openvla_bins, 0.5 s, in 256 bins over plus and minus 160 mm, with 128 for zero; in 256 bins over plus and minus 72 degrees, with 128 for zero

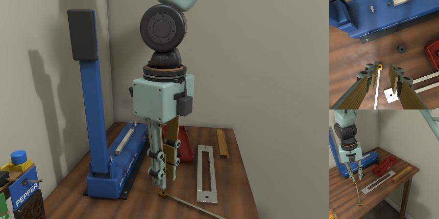R -1 156 611, 0 93 36, 58 -29 76, 30. Camera 400, 1 -95 -32

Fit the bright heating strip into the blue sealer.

127 132 120 127 126 127 44
